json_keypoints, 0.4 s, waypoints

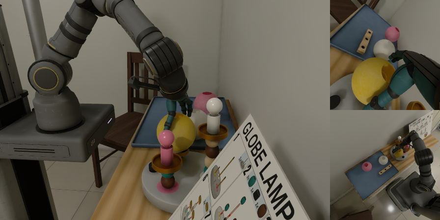R 436 -85 137, -4 0 -100, 35 93 -2, 81, tips 13 -24 95, 17 102 95, 3 103 97. Base. Camera 479 -659 410, -12 92 -38, 99 12 -3
{"arm": {"points": [440.9, -84.8, 257.2, 418.0, -132.3, 138.3, 453.6, -38.3, 136.4], "thumb": [12.8, -24.5, 95.3], "index": [17.4, 102.4, 95.3], "middle": [3.2, 103.1, 96.7]}, "base": [0.0, 0.0, 0.000]}

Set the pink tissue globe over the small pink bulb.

{"arm": {"points": [449.1, -60.2, 307.1, 426.1, -107.7, 188.2, 461.7, -13.7, 186.3], "thumb": [12.4, -24.9, 94.8], "index": [17.3, 102.5, 95.2], "middle": [3.3, 103.7, 96.8]}, "base": [0.3, -0.3, 0.001]}
